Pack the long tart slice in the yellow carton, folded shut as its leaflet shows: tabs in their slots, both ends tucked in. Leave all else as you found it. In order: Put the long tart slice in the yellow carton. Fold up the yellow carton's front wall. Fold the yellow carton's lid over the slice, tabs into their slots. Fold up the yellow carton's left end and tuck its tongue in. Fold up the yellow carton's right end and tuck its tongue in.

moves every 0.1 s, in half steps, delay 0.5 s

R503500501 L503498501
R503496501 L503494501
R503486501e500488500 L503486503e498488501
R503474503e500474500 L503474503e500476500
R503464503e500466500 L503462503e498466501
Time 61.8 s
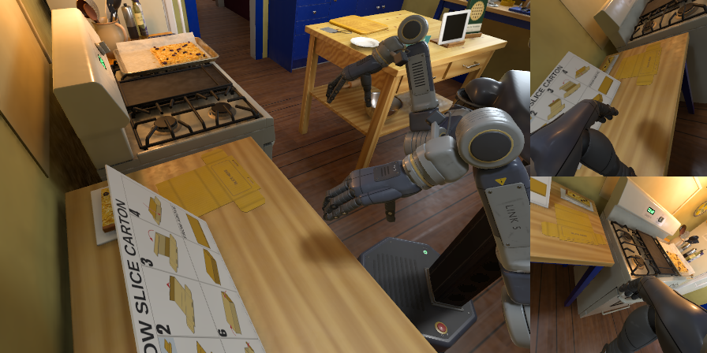C544 R562608441500600500403500523096t515488623i521606624m504606625r487607622l472604602e611619402 L543608333500600500597500477096t515512623i521394624m504394625r488393622l472396602e603612286

R503454501e499458503 L503452501e498456501
R503444501e499448503 L503444501e497450503
R503450501e499454503 L503452501e499456503
R503464501e500466500 L503464501e500466500
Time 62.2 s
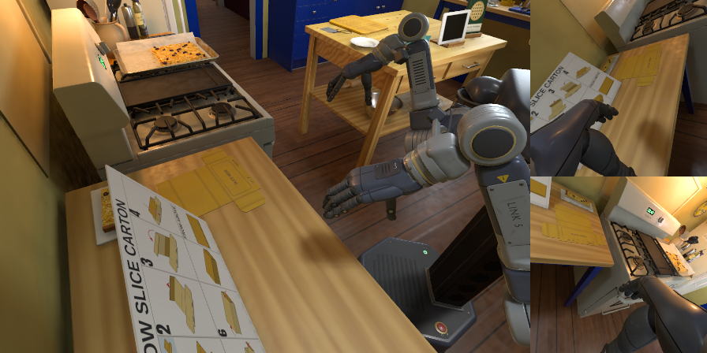C544 R562605441500600500403500523096t515488623i521606624m504606625r487607622l472604602e611616402 L543604333500600500597500477096t515512623i521394624m504394625r488393622l472396602e603609286

R503466501e500468500 L503466501e500468500
R503468501e500468500 L503466501e498470501
R503468503e500468500 L503466501e498470501
R503466503e500468500 L503466503e500468500
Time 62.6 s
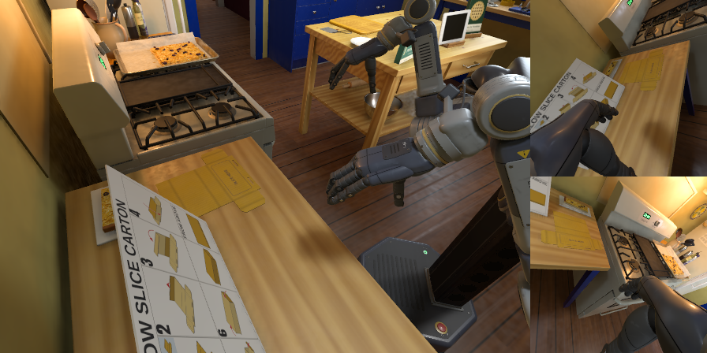C544 R562594441500600500403500523096t515488623i521606624m504606625r487607622l472604602e610605403 L543594333500600500597500477096t515512623i521394624m504394625r487393622l472396602e603598286

R504468501e500470500 L503468503e500470500
R504468501e500470500 L504468501e498470501
R503468501e500468500 L503466501e498470501
R503468503e500470500 L503466501e498468501
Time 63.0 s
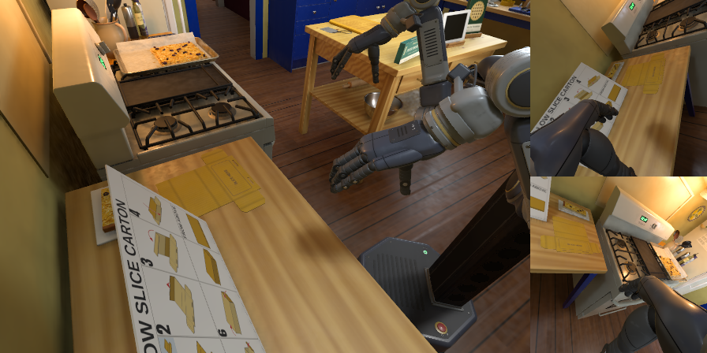C544 R562587441500600500403500523096t515488623i521606624m504606625r487607622l472604602e610598403 L543586333500600500597500477096t515512623i521394624m504394625r488393622l472396602e603591286

R503466503e498468501 L503466503e500468500
R503466501e500468500 L503466503e500468500
R503468501e500470500 L503466501e498470501
R503466501e500468500 L503466501e498468501
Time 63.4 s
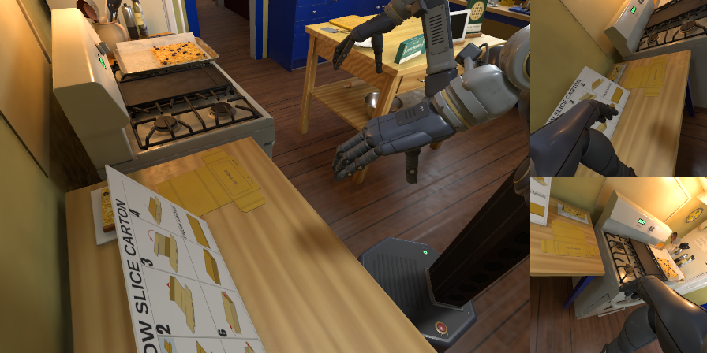C544 R562580441500600500403500523096t515488623i521606624m504606625r487607622l472604602e611591403 L543579333500600500597500477096t515512623i521394624m504394625r487393622l472396602e603584286

R503466503e500466500 L503466501e500468500
R503472503e500472500 L504470501e499472498
R503482501e501482497 L505480502e501480497
hold
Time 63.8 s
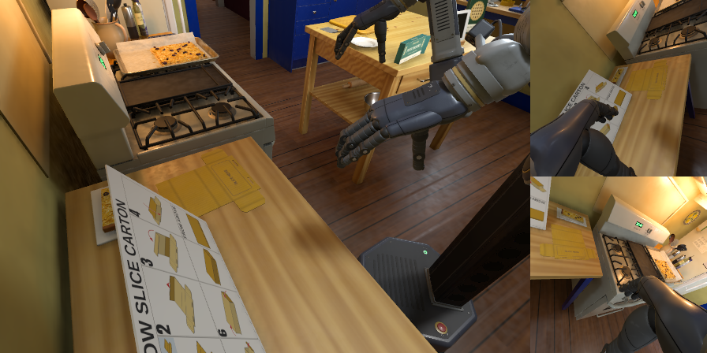C544 R562573441500600500403500523096t515488623i521606624m504606625r487607622l472604602e611584403 L543572333500600500597500477096t515512623i521394624m504394625r487393622l472396602e603577286

hold
hold
hold
hold
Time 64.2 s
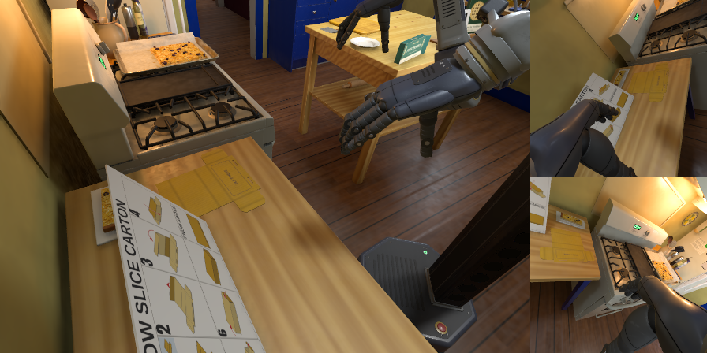C544 R562567441500600500403500523096t515488623i521606624m504606625r487607622l472604602e611577402 L543566333500600500597500477096t515512623i521394624m504394625r487393622l472396602e603570286

R505498502 B501499501
L503498501 B506496508
B513492517
B521487528
B529482537
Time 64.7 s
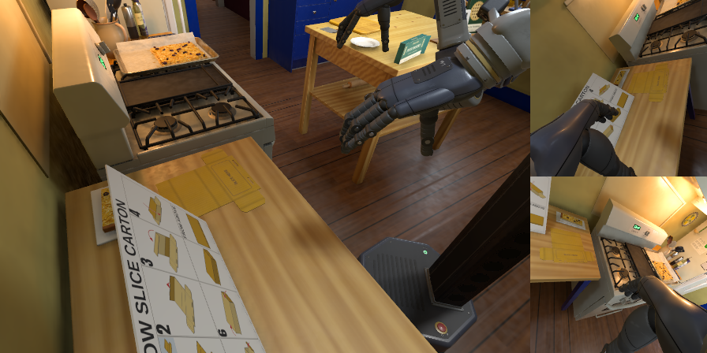C544 R562567441500600500403500523096t515488623i521606624m504606625r487607622l472604602e611577402 L543566333501600500597500477096t515512623i521394624m504394625r487393622l472396602e603570286

B536478546
B542475553
B547472560
B552470565
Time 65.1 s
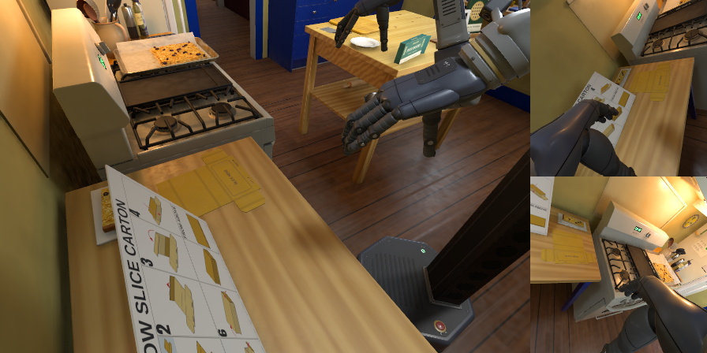C544 R558566440500600500402500519096t515488623i521606624m504606625r487607622l472604602e606577403 L543566331500600500598500481096t515512623i521394624m504394625r488393622l472396602e604570287

B555469569
B557468572
B558467574
B558467574
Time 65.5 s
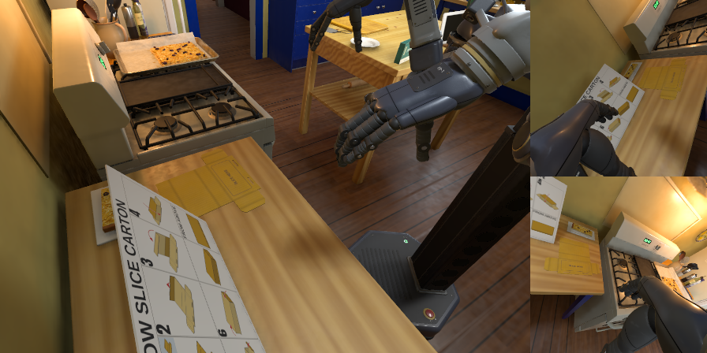C544 R537567436500600500400500504096t515488623i521606624m504606625r487607622l472604602e590577406 L538566326500600500600500495096t515512623i521394624m504394625r488393622l472396602e607570291

B557468572
B555469569
B551470565
B547472560
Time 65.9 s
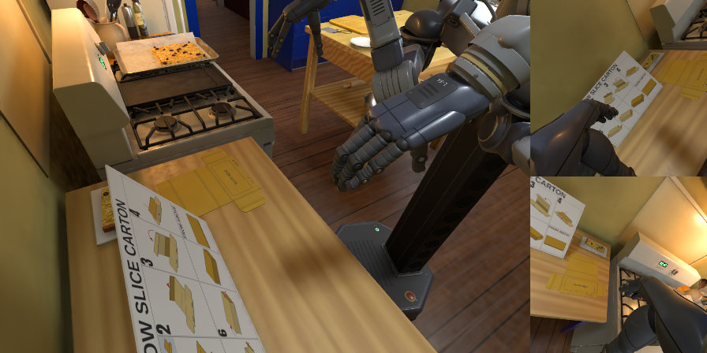C544 R510567423500600500402500483096t515488623i521606624m504606625r487607622l472604602e567577406 L535566316500600500598500517096t515512623i521394624m504394625r487393622l472396602e609570297

B541476553
B535479545
B528483536
B521487527
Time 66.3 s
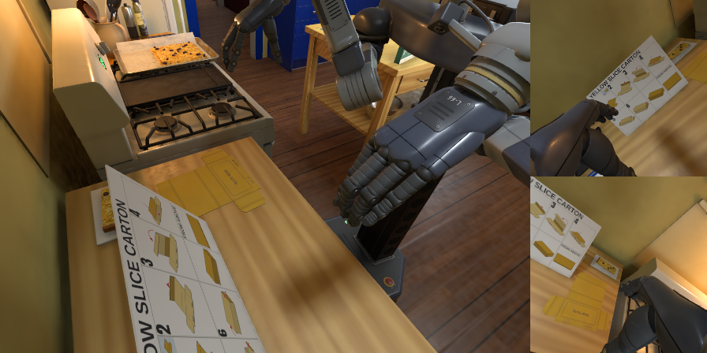C544 R485567404500600500408501461096t515488623i521606624m504606625r487607622l472604602e546577400 L533566305500600500592500539096t515512623i521394624m504394625r487393622l472396602e610571303

B513492517
hold
hold
hold
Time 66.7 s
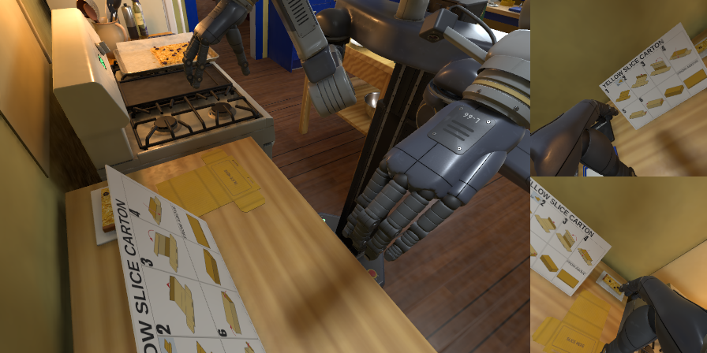C544 R471567388500600500415501447096t515488623i521606624m504606625r487607622l472604602e533577394 L534566298500600500585499552096t515512623i521394624m504394625r487393622l472396602e610571308

hold
hold
hold
hold
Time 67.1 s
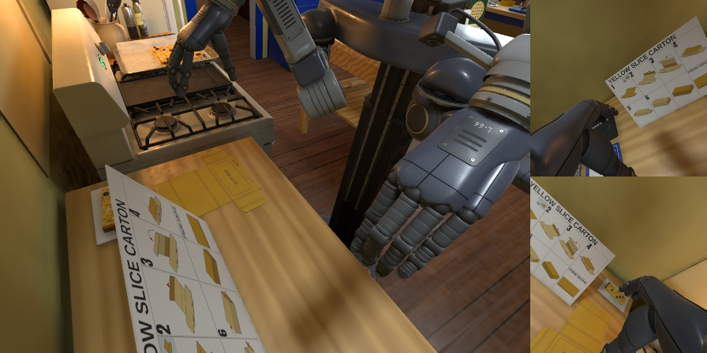C544 R468567383500600500417501444096t515488623i521606624m504606625r487607622l472604602e530577393 L534566295500600500583499556096t515512623i521394624m504394625r488393622l472396602e610570308

hold
hold
R501498504 L501498504
R495494504499502503500
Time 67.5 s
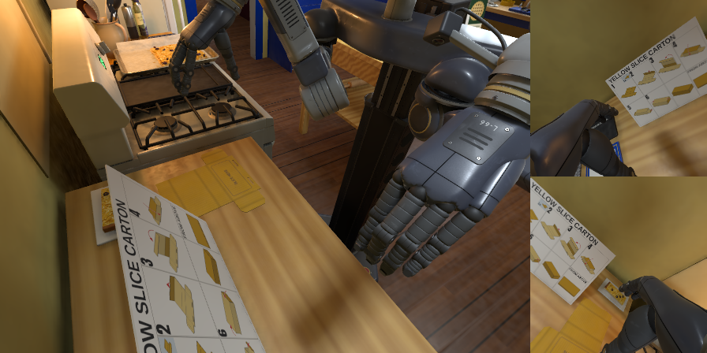C544 R468567383500600500417500444096t515488623i521606624m504606625r487607622l472604602e530577393 L534566296500600500583500556096t515512623i521394624m504394625r487393622l472396602e610570308

R484486503494504508500e485504501
R475474502492504513500e471510502
R469462502489506517500e459508503
R463452504486508522500e451508506
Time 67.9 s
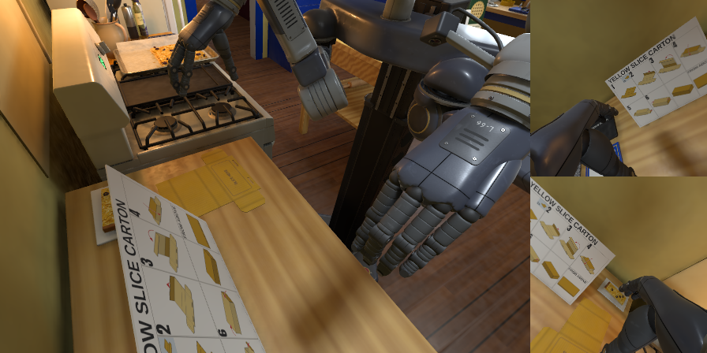C544 R468567383500600500417500444096t515488623i521606624m504606625r487607622l472604602e530577393 L535566296500600500583500556096t515512623i521394624m504394625r488393622l472396602e610570308

R457444504484508529500e438514511
R456436502483508531500e429514516
R457432498484506533500e421516523 Le497502499
R460434495487504536500e415516529
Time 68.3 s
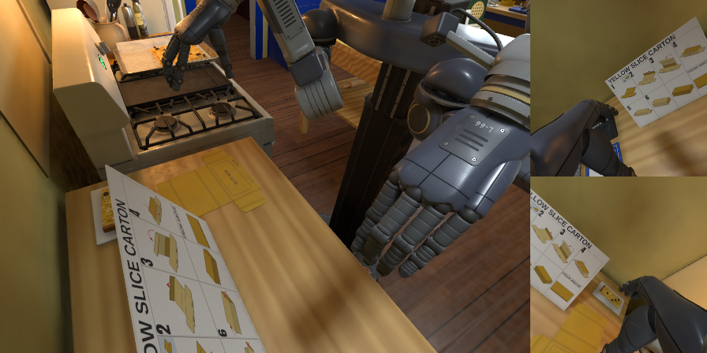C544 R464563383493600496416492446096t515488623i521606624m504606625r487607622l472604602e524578393 L534566296500600500583500556096t515512623i521394624m504394625r487393622l472396602e610570308

R463440490489502536500e414520538
R467452484493498534500e411520548
R469468477498496530500e408520559
R469488471500492525500e411524568
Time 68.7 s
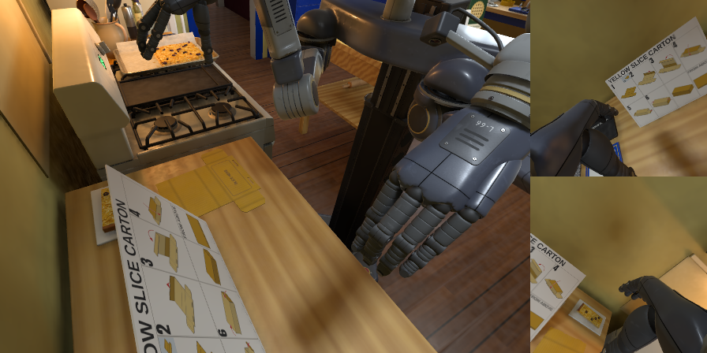C544 R453549382471595486417468454096t515488623i521606624m504606625r487607622l472604602e509581397 L534566296500600500583500556096t515512623i521394624m504394625r487393622l472396602e610571308

R467514467504490518500e413524580
R466544467510488509500e419522589
R461570471513488502500e427516595
R456592481514490491500e438516597
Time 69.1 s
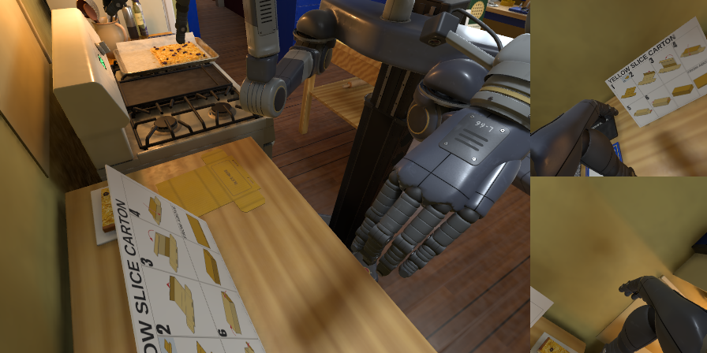C544 R444537379447583481429444457096t515488623i521606624m504606625r487607622l472604602e489585407 L534566296500600500583500556096t515512623i521394624m504394625r487393622l472396602e610571308

R451614493515492482500e449514598
R452630508515496476500e458518601
R455638524512500468500e468514598
R460638537511502464500e477514594
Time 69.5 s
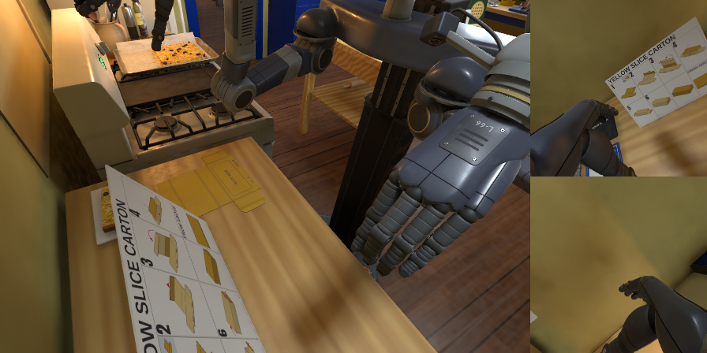C544 R436542371439577482439440448096t515488623i521606624m504606625r487607622l472604602e471589427 L534566296500600500583500556096t515512623i521394624m504394625r487393622l472396602e610571308

R467634547509506463500e485510586
R476626553506510462500e491508579
R483614555505512465500e496506569
R488598553504512467500e500506561
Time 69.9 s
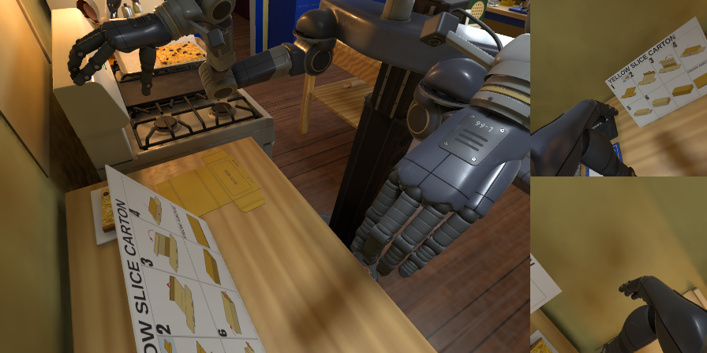C544 R426569370451587490434456440096t515488623i521606624m504606625r487607622l472604602e462592449 L534566296500600500583500556096t515512623i521394624m504394625r487393622l472396602e610571308

R493582549501510472500e502506550
R497564541501510478500e503504539
R500544532500508483500e503502527
R502524518501504489500e503504514
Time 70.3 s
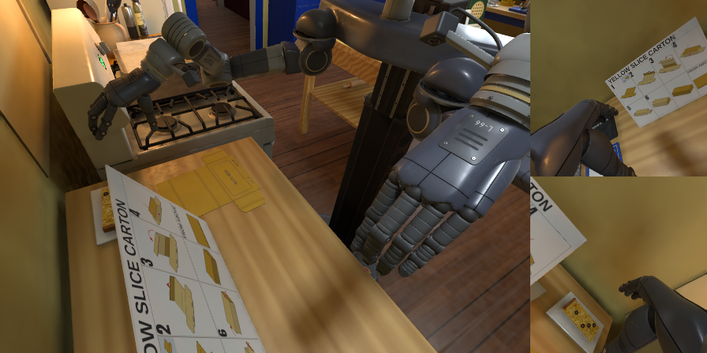C544 R420599381477597498421480442096t515488623i521606624m504606625r487607622l472604602e460594467 L534566296500600500583500556096t515512623i521394624m504394625r487393622l472396602e610571308

R501508510501502496500e501502502
Re500500500
hold
hold
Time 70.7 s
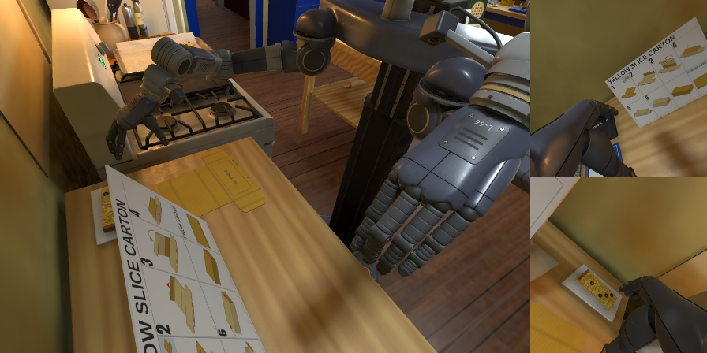C544 R419617390497600500414497449096t515488623i521606624m504606625r487607622l472604602e460595476 L534566296500600500583500556096t515512623i521394624m504394625r488393622l472396602e610571308

hold
hold
R503498501
hold
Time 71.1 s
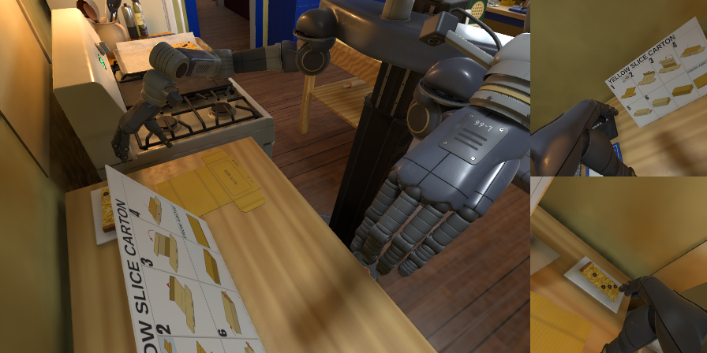C544 R419619392500600500413501450096t515488623i521606624m504606625r487607622l472604602e461595477 L534566296500600500583500556096t515512623i521394624m504394625r487393622l472396602e610571308

R503498503
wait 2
R473510471498504501500t500501501i500499501m500498500r500498500l500499501
R446522440498508501500t500510501i500490501m500490500r500490500l500493504
R437526428500510500500t500505501i500497501m500498500r500494500l500496502e496484415
R437526428501510502500t500519503i500490502m500493500r500492500l500494503e501480411
R438524430499510503500t500504500i500495500m500495500l500498501e509484404
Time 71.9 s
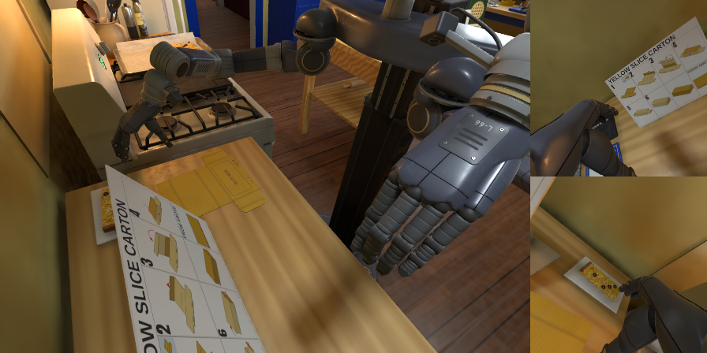C544 R420619392500600500413500450096t515488623i521606624m504606625r487607622l472604602e461595477 L534566296500600500583500556096t515512623i521394624m504394625r488393622l472396602e610571308

R443522437499510503500t500503500i500496500m500495500r500496500l500498501e517482401
R466512463i500500499m500497500
R490504489t500511500i500496500m500496500
Rt500499500i500499500m500498500
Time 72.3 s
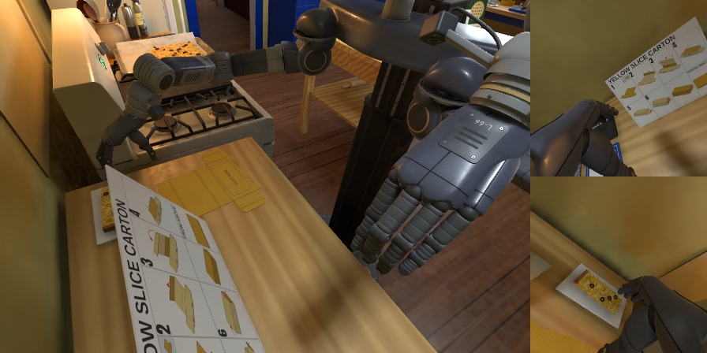C544 R408623379501600500411501455091t515495624i521600626m504601625r488599622l472599605e460593460 L534566296500600500583500556096t515512623i521394624m504394625r487393622l472396602e610571308

Rt500509500i500496500m500497500
Rt500493499i500502499m500501500
hold
R500520500t500495500i500501500m500499500r500498500l500499501
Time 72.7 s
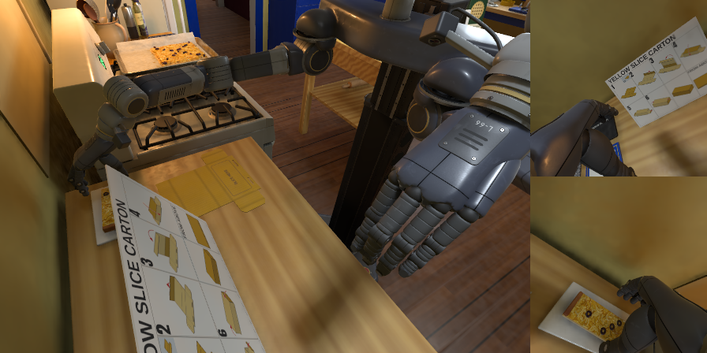C544 R398628368500600500408500460080t515500625i521595626m504596625r488595622l472596607e462590447 L534566295500600500583500556096t515512623i521394624m504394625r487393622l472396602e610571308

R496554499t500499500m500499500
R496570499
R496562499
R498546501
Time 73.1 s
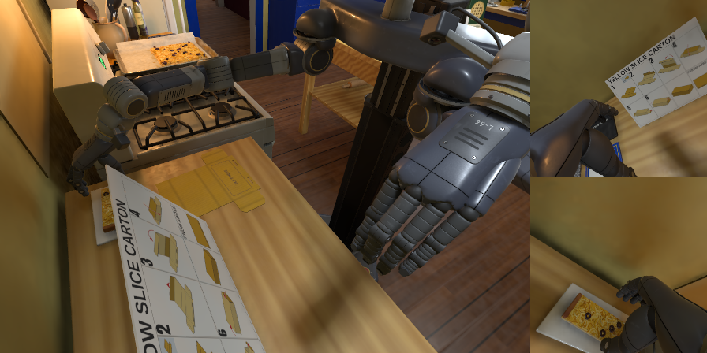C544 R398627368500600500408500460073t515504625i521592625m504593625r488595622l472595607e462590447 L534566296500600500583500556096t515512623i521394624m504394625r487393622l472396602e610571308

R501538502
R503524501
R503510503
hold
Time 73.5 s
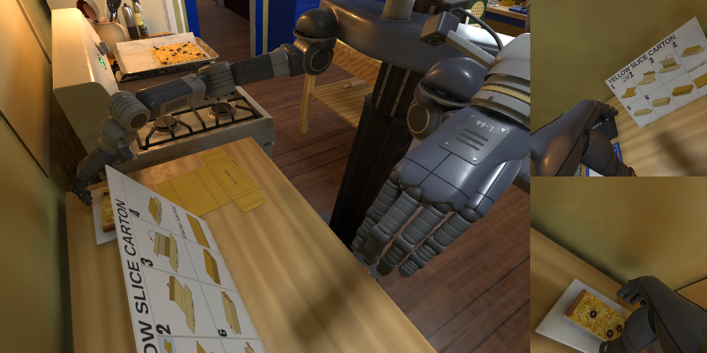C544 R397639368500600500408500460076t515501625i521592626m504593625r488593622l472594607e463596446 L534566296500600500583500556096t515512623i521394624m504394625r487393622l472396602e610571308

hold
Rt500503500i500497500m500496500r500496500l500491502
Rt500504500i500496500m500495500r500495500l500490502
Rt500504500m500495500r500495500l500491501
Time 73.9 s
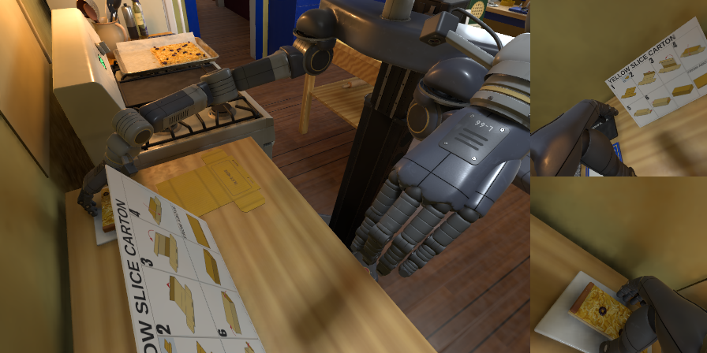C544 R397646367500600500408500460076t515501625i521592626m504593625r488593622l472594607e464599445 L534566296500600500583500556096t515512623i521394624m504394625r487393622l472396602e610571308

Rt500504500i500496500m500495500r500495500l500494500
Rt500504500i500496500m500495500r500495500l500495500
Rt500504500i500496500m500495500r500495500l500494500
Rt500504500i500496500m500495500r500495500l500494500
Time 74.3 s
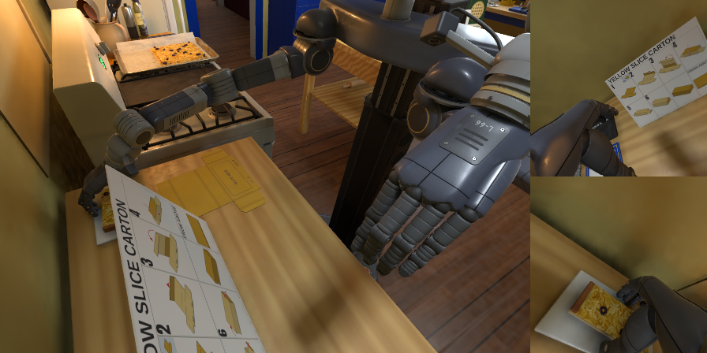C544 R397646367500600500408499460072t515503625i521590626m504590625r488590622l472587609e464599445 L534566296500600500583500556096t515512623i521394624m504394625r488393622l472396602e610571308

Rt500504500i500496500m500495500r500495500l500495500
Rt500504500i500496500m500495500r500495500l500494500
Rt500504500i500495500m500495500r500495500l500494500
Rt500499500i500495500m500501500r499500500l500495500
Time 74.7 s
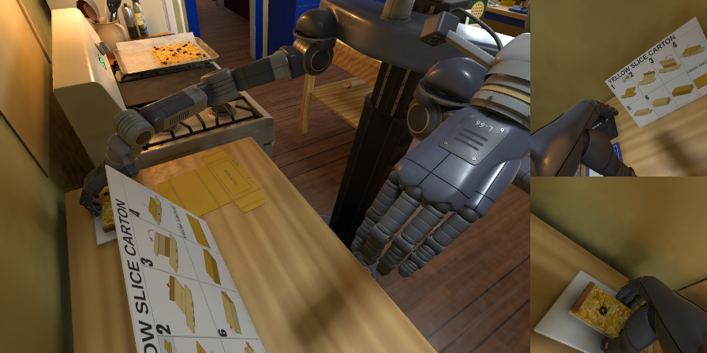C544 R397646367500600500408500460062t515508625i521585626m504584625r488584622l472580609e464599445 L534566296500600500583500556096t515512623i521394624m504394625r487393622l472396602e610571308

Ri500495500m500501500r500501500l500495500
Rt500503500i500499500m500499500r500499500l500505500
Rt500507500m500497500r500499500
hold
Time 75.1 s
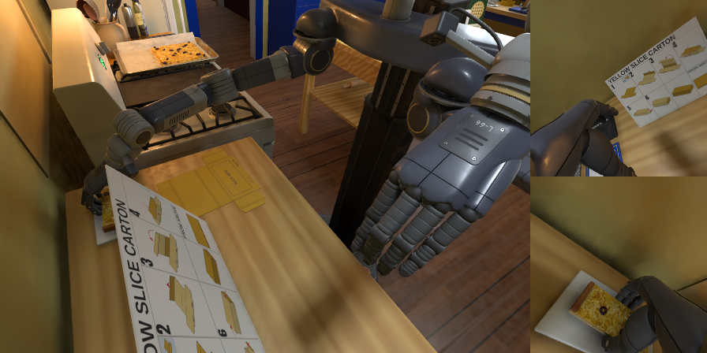C544 R397646367500600500408500460056t516510625i521581626m504580625r488579622l472572609e464599445 L534566296500600500583500556096t515512623i521394624m504394625r487393622l472396602e610571308

Ri500498500r500499500
hold
Ri500497499
Rm500498499
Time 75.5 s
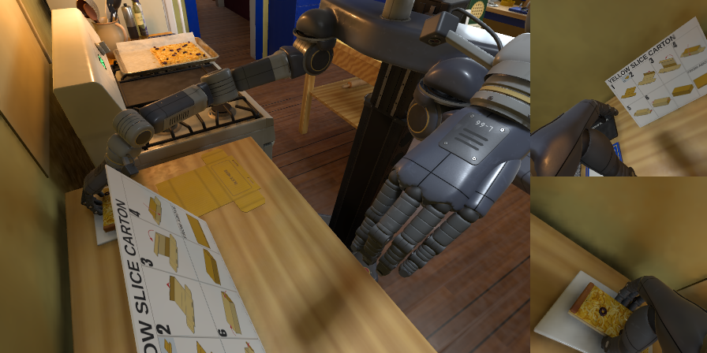C544 R397646367500600500408500460055t515509625i521579626m504579625r487579622l472573609e464599445 L534566296500600500583500556096t515512623i521394624m504394625r487393622l472396602e610571308

hold
hold
R501500504
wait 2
R501474504
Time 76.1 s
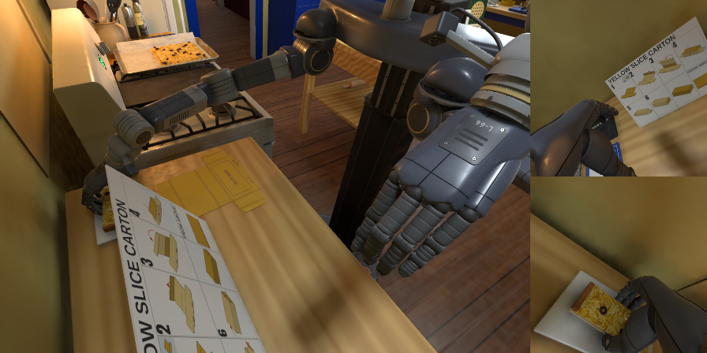C544 R397646367500600500408500460052t516511625i521578625m504578625r487578622l472575609e464599445 L534566296500600500583500556096t515512623i521394624m504394625r487393622l472396602e610571308

R501448504t500505499i500498500m500498500r500499500l500499500e493470498
R501434504
R503438503
R503462503
hold
R501498502
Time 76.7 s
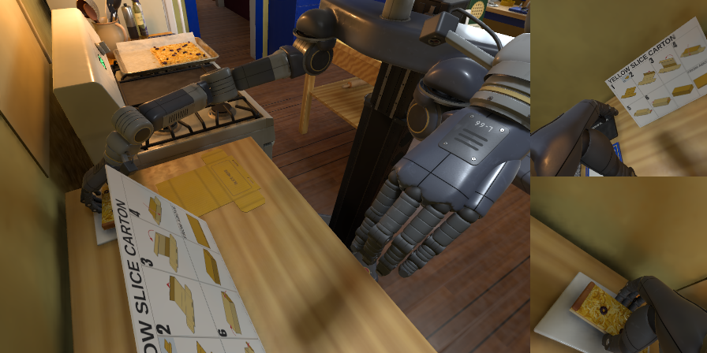C544 R397641368500600500408500460051t516512625i521578625m504578625r487578622l472575609e463596446 L534566296500600500583500556096t515512623i521394624m504394625r488393622l472396602e610571308

hold
B499500500
B491496499
B477491497
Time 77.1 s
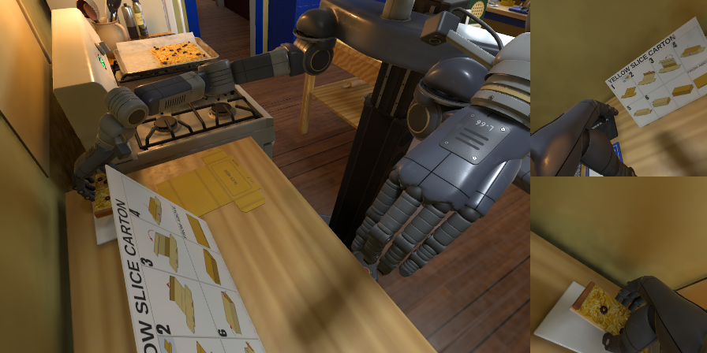C544 R397633368500600500408500460051t516512624i521578625m504578625r487578622l472574609e463592446 L534566296500600500583500556096t515512623i521394624m504394625r487393622l472396602e610571308

B467486495
R508490516498502501500 B466486495
B474489497
hold
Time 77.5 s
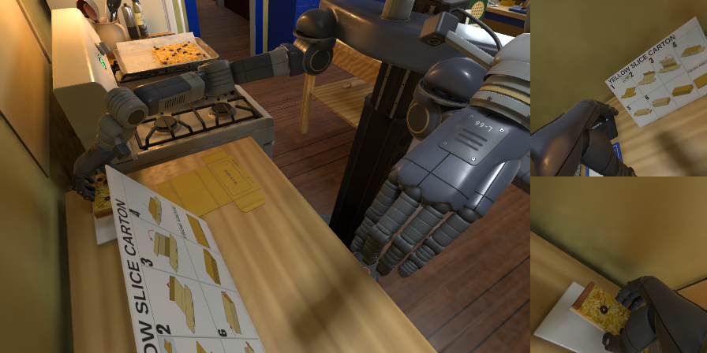C544 R398633368500600500408500460050t516513624i521578625m504578625r487578622l472574609e464592447 L534567296500600501583499556096t515512623i521394624m504394625r487393622l472396602e611571309

hold
hold
hold
hold
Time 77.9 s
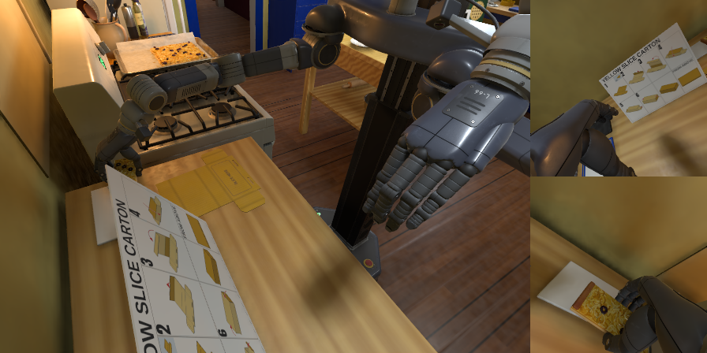C544 R406631386499600499408499462050t516513624i521578625m504578625r487578622l472574609e472592461 L543565312500600499584501555096t515512623i521394624m504394625r488393622l472396602e617570321

hold
hold
hold
hold
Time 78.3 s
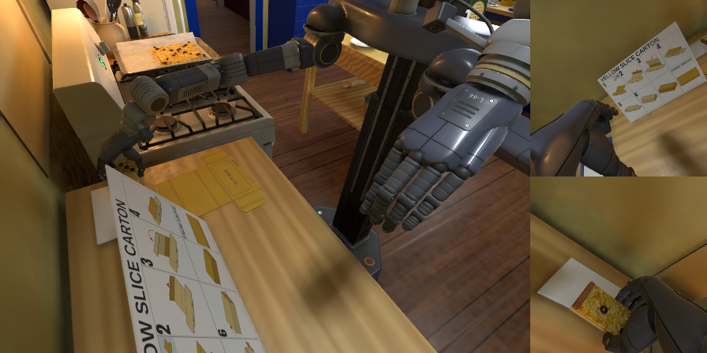C544 R404634382500600500408500462050t516513624i521578625m504578625r487578622l472574609e472592460 L540567308501600501584499555096t515512623i521394624m504394625r487393622l472396602e617571321

hold
R542500513500496500500 L479526524504502507500t500495501i500504501m500505500r500505500l500503502e511512501
R586500528500494500500 L455554547510502516500t500489501i500512501m500512500r500512500l500509505e508534497
R598504534500494500500t499504500i500497500m500497500l501499500 L447564556513502519500t500489501i500512501m500512500r500512500e494552494
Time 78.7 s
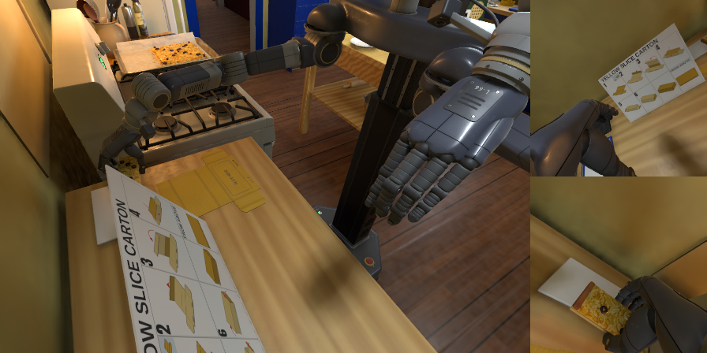C544 R405632384500600500408500462050t516513624i521578625m504578625r487578622l472574609e472592461 L542566310500600500584500555096t515512623i521394624m504394625r488393622l472396602e617571321

R599504530500492500500 L442566554513502519500t500489500i500511500m500512500r500512500l501509504
R600506527499492498500 L441570550513502519500t500491501i500503500m500502500r500505500
R600508527501492497500e504524543 L441570550513504519500t500498500i500501500m500502500r500502500l500501500
R601506529502492499500e504518537 L443568551513504519500t500491500i500504500m500503500r500501500l500502501e470580504
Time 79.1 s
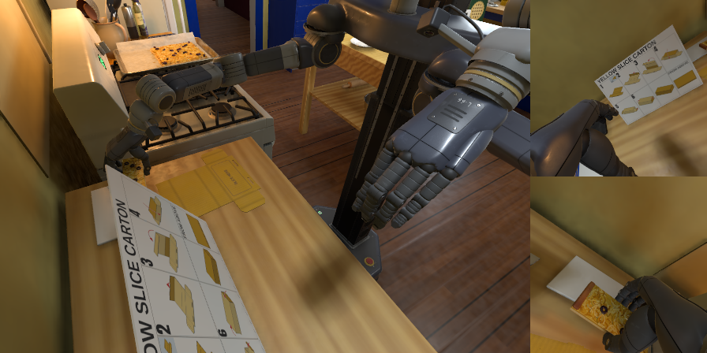C544 R414633386499600500409499460050t516513624i521578625m504578625r487578622l472574609e471596468 L536573314495600504584502554093t515507624i521400625m504399625r488398622l472399604e619574321

R603504528502492499500e505518532 L444566553513502519500t501479499i500511500m500507500
R601504529501492497500e506518523 L442568554513502519500t500498500i500501500m500501500
R601504529501492497500e506518519 L442568552513502519500t500507500m500499500r500501500l500501500
R601506529501492497500e507518514 L443568551513502519500t499513500m500498500
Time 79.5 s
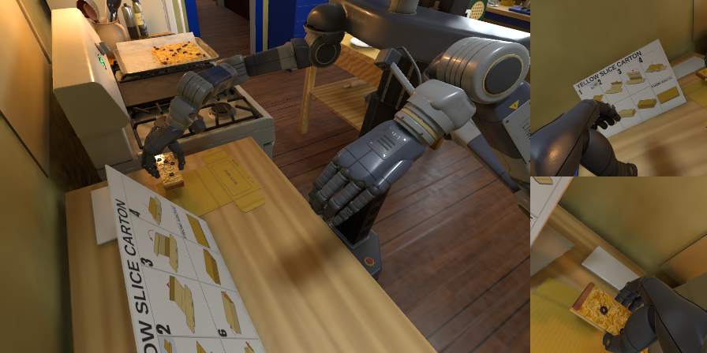C544 R436635391499600499411499454050t515512624i521577625m504577625r487578622l473574609e471602481 L522588326481597514585508553073t515496625i521409626m504408625r488409622l473407608e615589320

R596506526501492497500e505516509 L443570551512502517500
R563504518502494499500 L444570553512504517500
L442568552513502519500
L441568550513502519500
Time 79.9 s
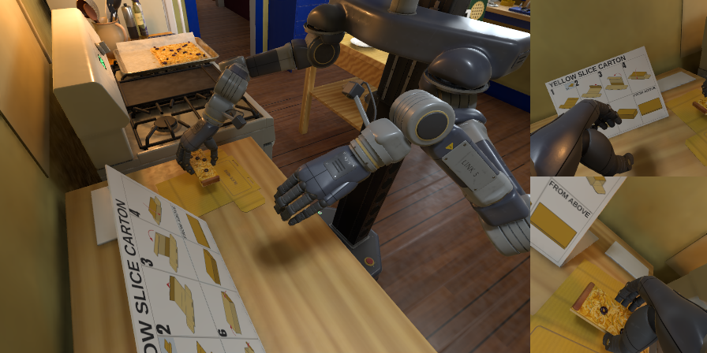C544 R458635397499600500414499449049t515512624i521577625m504577625r487578622l473574609e472606487 L509603338468592525584515552062t515489625i521412626m504411625r488410622l473409609e609607323

L445568549510502518500
R503498501t501505500r500499500 L467544533506502513500
hold
L503498501
